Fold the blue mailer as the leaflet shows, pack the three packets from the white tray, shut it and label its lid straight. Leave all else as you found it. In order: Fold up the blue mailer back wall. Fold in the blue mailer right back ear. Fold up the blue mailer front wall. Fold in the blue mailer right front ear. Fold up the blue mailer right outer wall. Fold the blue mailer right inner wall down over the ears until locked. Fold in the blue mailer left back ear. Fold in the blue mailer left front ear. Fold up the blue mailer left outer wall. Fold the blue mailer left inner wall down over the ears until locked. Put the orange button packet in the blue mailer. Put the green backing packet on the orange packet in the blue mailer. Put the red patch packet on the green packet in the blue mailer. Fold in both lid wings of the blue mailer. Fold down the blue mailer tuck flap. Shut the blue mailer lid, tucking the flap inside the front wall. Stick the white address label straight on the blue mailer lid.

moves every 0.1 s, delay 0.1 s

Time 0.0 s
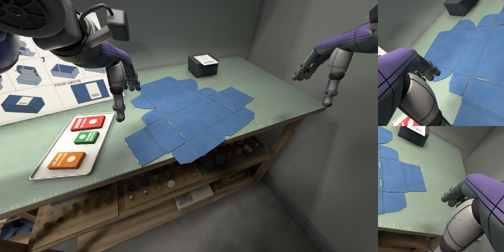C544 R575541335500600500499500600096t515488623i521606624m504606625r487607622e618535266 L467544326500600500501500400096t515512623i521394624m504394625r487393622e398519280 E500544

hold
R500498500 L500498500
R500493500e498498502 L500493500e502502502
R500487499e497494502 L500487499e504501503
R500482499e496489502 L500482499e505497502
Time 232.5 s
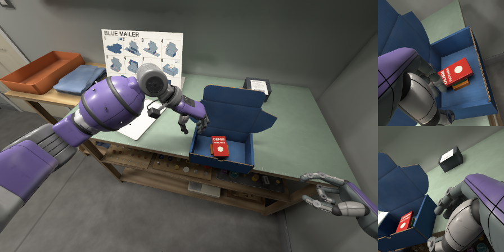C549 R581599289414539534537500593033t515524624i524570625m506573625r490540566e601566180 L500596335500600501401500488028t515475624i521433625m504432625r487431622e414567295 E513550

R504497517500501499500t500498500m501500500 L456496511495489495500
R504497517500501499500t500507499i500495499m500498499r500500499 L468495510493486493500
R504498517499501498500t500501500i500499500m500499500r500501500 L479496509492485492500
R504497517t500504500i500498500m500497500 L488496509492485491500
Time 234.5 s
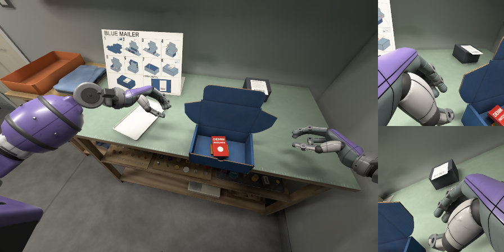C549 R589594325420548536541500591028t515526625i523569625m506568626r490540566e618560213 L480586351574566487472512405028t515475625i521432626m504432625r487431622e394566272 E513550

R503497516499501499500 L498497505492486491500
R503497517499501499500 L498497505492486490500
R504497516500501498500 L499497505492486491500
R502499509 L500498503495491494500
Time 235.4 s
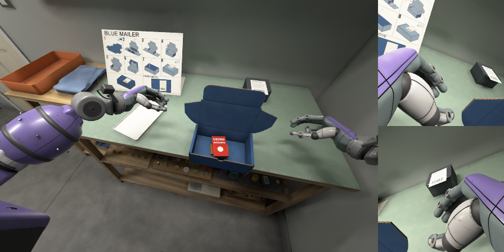C549 R591592334422550537542499591028t515526625i523569625m506568626r490540566e618562220 L479584354587550500499500400028t515475625i521432626m504432625r487431622e394568269 E513550

hold
R501500500
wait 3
E492500
E474500
E454500
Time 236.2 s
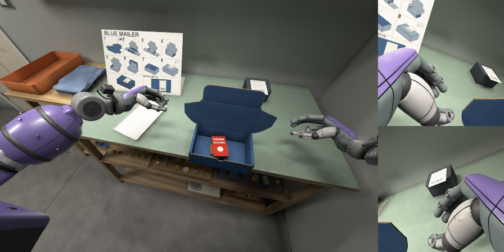C549 R590592335421550536541499591028t515526625i523569625m506568626r490540566e618562222 L478584354587550501501500400028t515475625i521432626m504432625r487431622e393568267 E512550

E448500
E461500
hold
hold
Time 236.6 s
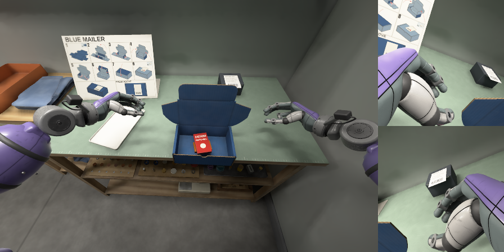C549 R570592350416550520523499597028t515526625i523569625m506568626r490540566e619562244 L456584347585550517520500402028t515475625i521432626m504432625r487431622e389568246 E501550

hold
hold
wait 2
R486500500 L514501510
R473500501 L528501519
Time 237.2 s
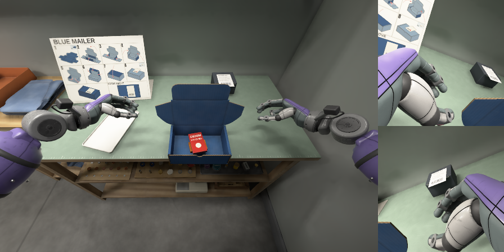C549 R567592351416550519522499598028t515526625i523569625m506568626r490540566e619562246 L455584347585550518521500402028t515475625i521432626m504432625r487431622e391569246 E500550

R471500502 L533500516
R476499501 L529500507
R477499499 L526499501500500500500
R480500500e498501507 L521500499
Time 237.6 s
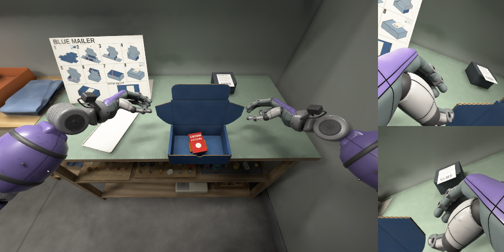C549 R555592351416550519521499598028t515526625i523569625m506568626r490540566e618562249 L468584352585550518521500402028t515475625i521432626m504432625r487431622e399577254 E500550

R482501500 L520500500
R485500500 L518500500
R491500500 L511499500
L504500500
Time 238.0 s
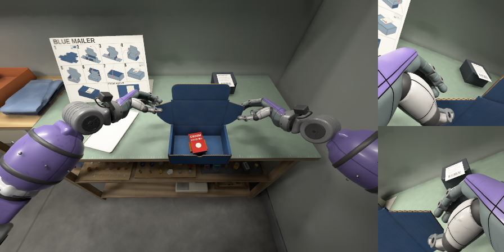C549 R548592351416550519521499598028t515526625i523569625m506568626r490540566e617563251 L476584352585550518521500402028t515475625i521432626m504432625r487431622e404580256 E500550

hold
R500500500
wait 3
L499501499
hold
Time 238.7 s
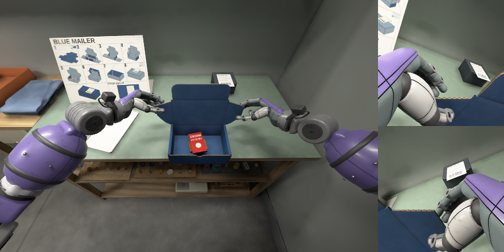C549 R548592351416550519521499598028t515526625i523569625m506568626r490540566e616564251 L476584352585550518521500402028t515475625i521432626m504432625r487431622e404580256 E500550

L500500500
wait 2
Rt500506500i500496500m500494500 Lt500495500i500506500m500505500r500505500
hold
Rt500506499i500496500m500494499 Lt500495500i500507500m500505500r500506500
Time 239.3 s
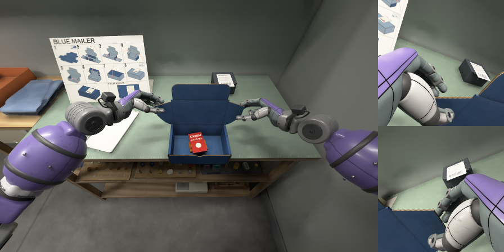C549 R548592351416550519521499598023t515528625i524567625m506566626r490540566e616564251 L476584352585550518521500402023t515473625i521435626m504434625r487434622e404580256 E500550

Rt500505499i500495500m500494499 Lt500495500i500507500m500505500r500506500
Rt500504500m500494500 Lt499495500i500507500m500505500r500506500
Ri500495500 Lt499495500i500507500m500505500r500506500
Rt500503500i500495500m500495500 Lt500495500i500507500m500505500r500506500
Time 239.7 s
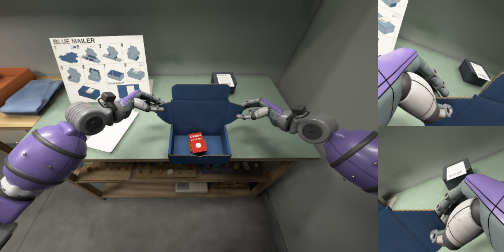C549 R548592351416550519521499598011t515534624i524561625m506558625r490540566e616564251 L476584352585550518521500402010t515467625i521443626m504441625r487441622e404580256 E500550

Rt500504500i500495500m500494500 Lt500495500i500506499m500505500r500506500
Rt499504500i500495500 Lt500494500m500505500r500506500
Rt499504500i500495500m500496500 Lt500499500m500505500r500501499
Rt500499500i500495500m500500499 Lt501491497i500506498m500501499r501503499
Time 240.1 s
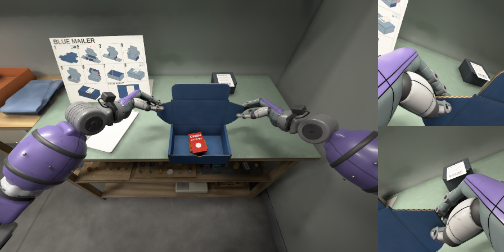C549 R548592351416550519521499598002t515537625i524556625m507554626r490540566e616563251 L476584352585550518521500402001t515464625i521449626m504446626r487446623e404580256 E500550

Rt500504498i500499499m500497498 Lt502484494i499510497m500502498r501504498
Rt501511496i499497498m499493497r500500498 Lt502478491i499513495m500503497r501504499
Rt502519493i498494496m499490495r500500497
Rt502520493i498492497m499489495 Lt502479492i498513495m500504498
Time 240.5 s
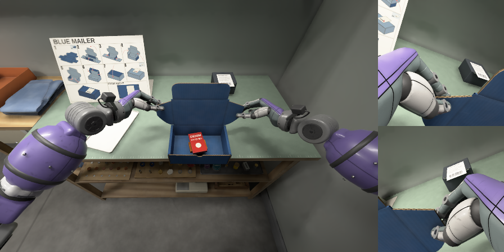C549 R548592351416550519521499598000t515538624i523553625m506553626r490540565e616564251 L476584352585550518521500402000t515462625i522450626m504447624r487446622e404580256 E500550

Rr500500497 Lr500504498
Rt502518493r500500497 Li497513494
Rm498489494
Rr500501497
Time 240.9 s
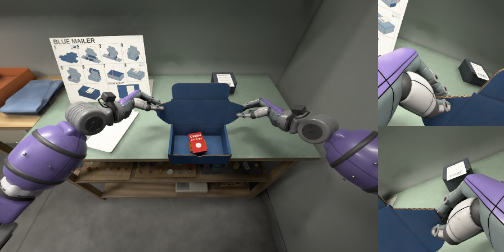C549 R548592351416550519521499598000t515540624i523552625m507553626r490540561e616564251 L476584352585550518521500402000t515462625i523450625m504448624r487447622e404580256 E500550

R498500501499504500500 L500500501500496500500
R496500502499510500500 L501500504500489501500
R495500503500515500500r500501497 L503500505500484500500
R494500503500517500500 L505500504500481500500
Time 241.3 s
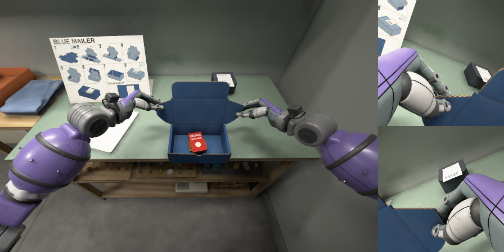C549 R547592352419551529533500594000t515540624i523552625m506553626r490541558e613570249 L476584354581550529533500406000t515462625i524450625m504448624r487447622e409586254 E500550

R493500502500517501500 L507500503500481500500
R491501502500518501500 L508500503500481499500i496514494m501503499
R488501502500518501500 L510501503500482499500
R486501501500517501500 L512501502500482500500i494516493e543518499
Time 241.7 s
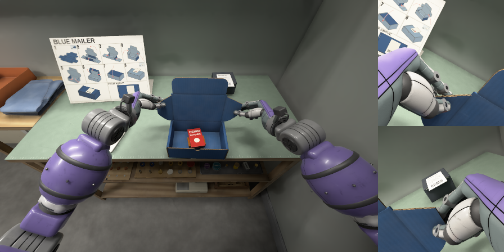C549 R546592354429551549557500583000t514541623i523553625m506554626r490542556e598587245 L477584356570550550558500419000t516461624i528450626m504448624r487448621e425595252 E500550

R485501501501516500500t503516494m499486493r500501500 L514501501500482500500i491517492r501503499e544515500
R485501501501517500500e453526500 L514501500500482500500e543511500
R484502500500517501500 L515502499500482500500e536507503
R482502499500517501500 L515504498500482500500t503480492i496518492m500502499e530503505
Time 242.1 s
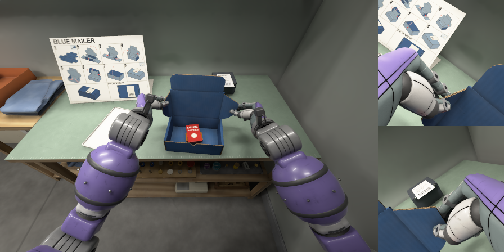C549 R542592355443550565575499566000t515541623i523553625m509554626r490543556e580598244 L480584357554550568578500438000t515461624i523447626m505449624r488450620e441600253 E500550

R482504498500516501500 L516505496500483500500e525502505
R481505497501515500500e455511498 L519506493501484500500e523501504
R481507496502513500500e469507497 L519508489503487500500i494520492m500501500e514501501
R482510494504510501500e482504495 L517510486505493500500e501501497
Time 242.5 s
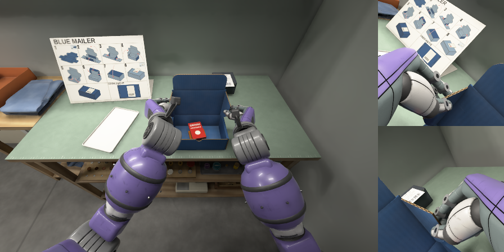C549 R537593354460548578588498547000t516538625i523553625m509552626r490543556e563603243 L485585354536547581591501458000t518461625i525447627m504448624r488450620e450601254 E500550

R484514492505507501500t502520492i498493497e495502491 L513515485506497500500e492503490
R486517491507502500500e506500488 L508518485506500500500t500481492i499519493e490504484
R490521491509499500500e510500484 L506521485507502500500
R493522491509498501500e508500481 L504523486508502500500
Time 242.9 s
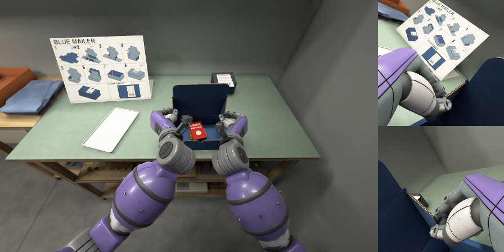C549 R534598350467538586592493539001t518538625i523556626m510554626r490543556e563603237 L487590348533537587592506462000t517461624i519446626m504447625r488450620e446602248 E500550

R497520492509497501500t499519492i499490496m495485492 L501522489508502500500
R503518494509497501500 L496520492508502500500
R505514496507497498500 L495516494506502500500t499481492i500518493
R501509499505498494500i498490496m499489494 L498509497503501500500
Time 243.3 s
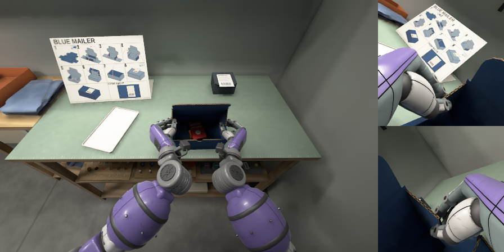C549 R536604347466527590591487538000t517539624i524555625m506552626r490543556e566603230 L486596343534527590592511462000t518462625i521448626m504448625r488450620e440603240 E500550

R498506500504498492500
R497507500503498491500 Lt496478491i493516493m500502498
R498506500502498493500
hold
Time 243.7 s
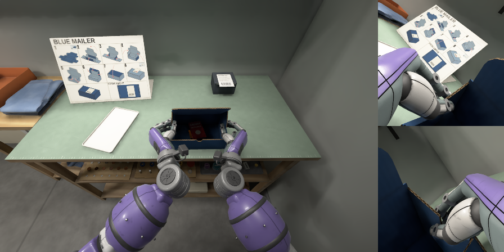C549 R536605347468525591589475538000t518540624i525556625m507551625r490543556e567603230 L486597343533526591592511463000t516463625i519449625m504450623r488450620e440603240 E500550

R497504501500499499500t497517493 Lt499478492i501515494
hold
Li503514495
hold
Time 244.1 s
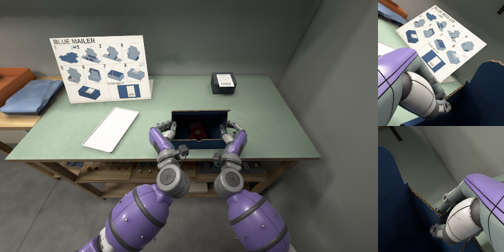C549 R536605347468524591589474538000t518539624i525556625m507551625r490543556e567603230 L486597343533526591592511463000t515463625i518449626m504450623r488450620e440603240 E500550

Rt498525488i496486494m498487492 Lt500489497i501508498
Rt498527487i496485494m498486492 Lt498501500i495502499m500501500
Lt497502500i495500500m500499500r500499500
Ri497484494 Lt498502500i497500500m500498500r500498500
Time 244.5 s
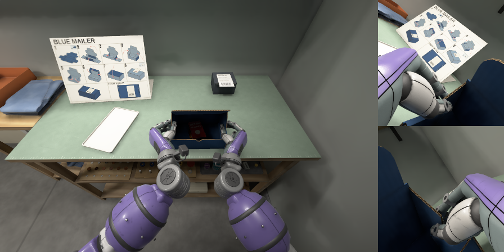C549 R536605347468524592589474538000t517540624i524555625m505551625r490543556e567603230 L486597343534526590592511463001t516464625i518447626m504450623r488450620e440603240 E500550

Lt499502500i498500500m500497500r500497500
Lt500503499i498496500m500497500r500496500
Rt498528486 Lt500507500i500488499m500492501r500492500
Li502486499m500491502r500491500
Lt500504500i504489498m500491502r500490501
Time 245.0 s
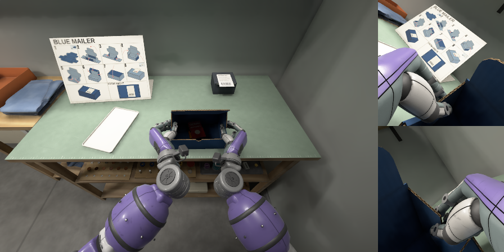C549 R536605347468524592589474538000t518539624i525555626m505550625r490543556e566603230 L486597343534526590592511462012t515469625i516441627m504443624r488444620e440603240 E500550

Li502496499m500495501r500493501
Rt497528486i495485493m500488493 Li503501500m500497500
hold
hold
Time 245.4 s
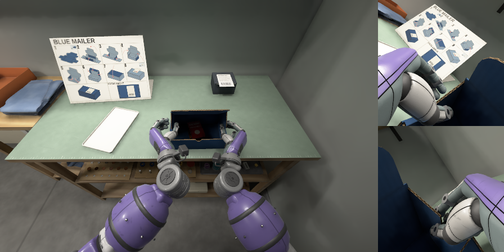C549 R536605347468524592589474538000t517540624i524555625m504550625r490543556e566603230 L486597343534526590592511462021t515471625i520434625m504436625r488435621e440603240 E500550

hold
hold
R499506499t497527486i497484492 L492497491t500505500i500495500m500494500r500494500
L483494481500501500500t500511500i500489500m500489500r500489500
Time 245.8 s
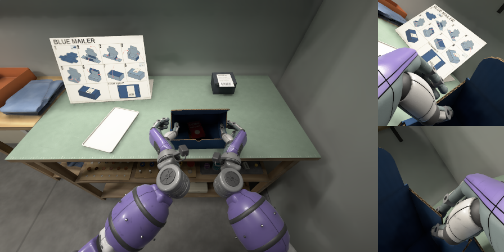C549 R536605347468524592589474538000t516540624i523555625m503549624r490543556e566603230 L485597342534526590592511462023t515472625i521434625m504435625r488434621e439603238 E500550

L477492477500503501500t500516500i500485500m500485500r500488501e469493481
L476492480499506502500t500514500i500487500m500487500r500488500e461489484
L478493490498511503500r500491500e455484492
Rt496527487i497484493 L481494498497515504500m500496500e451478500
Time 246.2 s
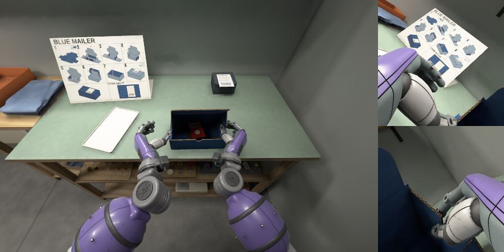C549 R536604347468524592589473538000t516540624i523555625m503550624r490543556e566603230 L475593333542529586587513453055t515488625i521418625m504419625r488419622e423598232 E500550

L483494502497517504500e450472505
L485494504497517505500e451467507
L486493504497517505500
L486492504496518505500
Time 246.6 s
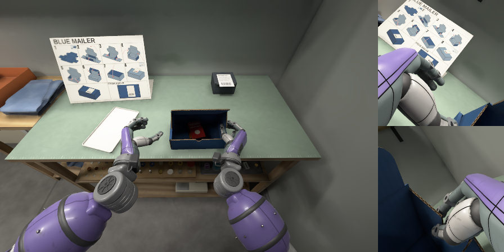C549 R536605347468524592589473538000t516540624i522555625m503549624r490543556e566603230 L469591334559536572572516433057t515490625i521417625m504417625r488417621e402585234 E500550

Rt495527486i498483493 L487492505496518505500
L489490506497517506500
L492487508498517507500
Rt494528486i495486494 L496483509498517507500
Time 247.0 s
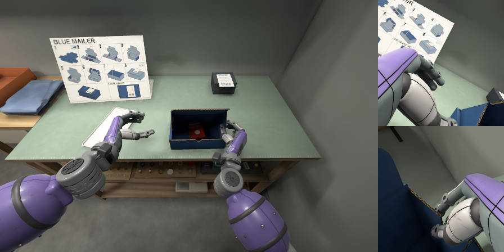C549 R536605347468524592589474538000t516539624i526555625m503548624r490543556e566603230 L465587335572545553551517416057t515490625i521417625m504417625r488417621e388566239 E500550

L501478511498516508500
R498506499498499499500i494484493m502490494 L505473513499515509500
L511469515500515511500
L516465516501514512500
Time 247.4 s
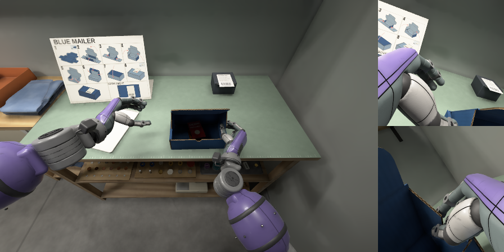C549 R536605347468524592589474538000t515540624i521555625m503550624r490543556e566603230 L467577340575556535527522406057t515490625i521417625m504417625r488417621e383552250 E500550

Rt494527486i499482492m502488493 L523466516501512513500
L530469515502509515500
L538475512504505517500e521498546
Rt491530485i492488494m500495497 L543481510505501517500
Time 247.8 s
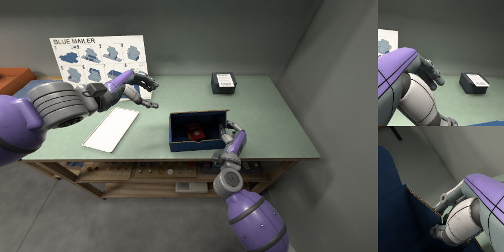C549 R536605347468525591589474538000t518537624i529553625m506547624r490543556e566603230 L479564346566570527509528405057t515490625i521417625m504417625r488417621e388547267 E500550

Rm500497498 L546485509505499517500
Ri493487494 L546489508505498517500
Ri496486493m499495497 L547495507505497516500e550502548
L547501507504496513500e552500542
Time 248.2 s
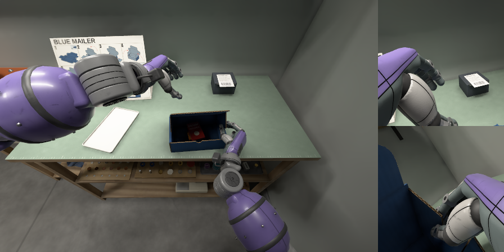C549 R535605347467525591588474539000t516538624i524553625m507549624r490544556e567603230 L498560350546582534503537407057t515490625i521417625m504417625r488417621e407549289 E500550

L546506506503496511500e553501534
L544509504503496510500e553502527
L543510504503496510500e553501522
L540510503502496509500e551499517
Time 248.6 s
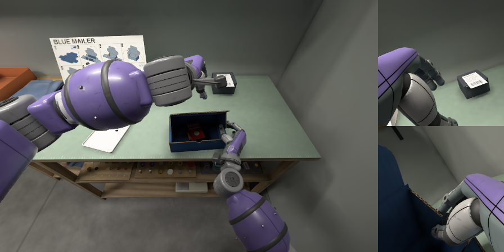C549 R535605347467525591588474539000t516538624i524554625m506549624r490544556e567603230 L517563352530587540503541409057t515490625i521417625m504417625r488417621e430550302 E500550

L526505502501497505500
L509502501
L500501501500500500500
hold
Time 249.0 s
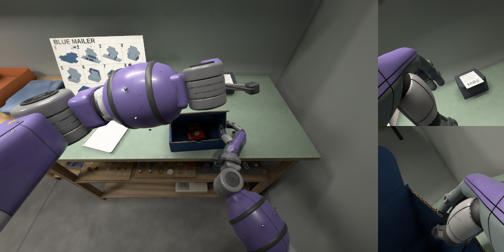C549 R535605347467525591588474539000t516538624i524554625m506549624r490544556e567603230 L524565353525587542503542409057t515490625i521417625m504417625r488417621e438550304 E500550

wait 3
Rt492530485i496485493m500494497
hold
hold
L501504496500498500500
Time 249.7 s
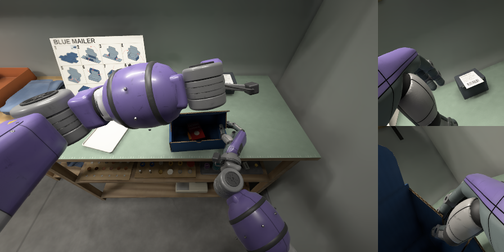C549 R535605347467525591588474539000t516539624i521553624m506550624r490544556e567603230 L524565353525587542503542409057t515490625i521417625m504417625r488417621e438550304 E500550

L501508490500496500500
L502510487500496500500
L501510488499497500500
L501512489
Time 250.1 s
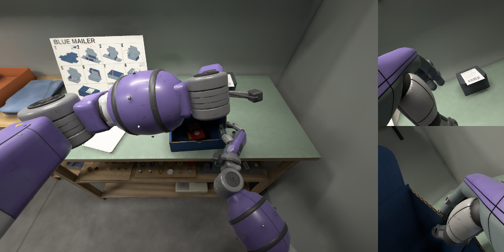C549 R535605347467525591588474539000t515539624i520553624m506550624r490544556e567603230 L524568349523587543507542410057t515490625i521417625m504417625r488417621e440553304 E500550

L501513490
L501513492498500500500
L501515494496500500500e500504499
L501516496495500500500
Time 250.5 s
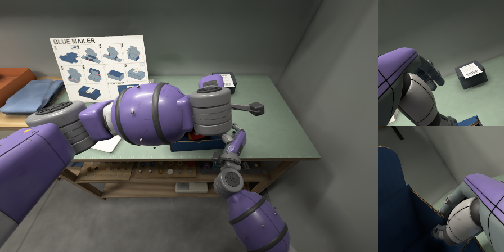C549 R535605347467525591588474539000t514538624i520553624m506550625r490544556e567603230 L524573344523588541508540409054t515487625i521417625m504417625r488417621e440556303 E500550

L501517497495500500500t499504500
L500519500492500500500t499506500
L500520502489500500500t498509500
L500521504486500499500t498511500
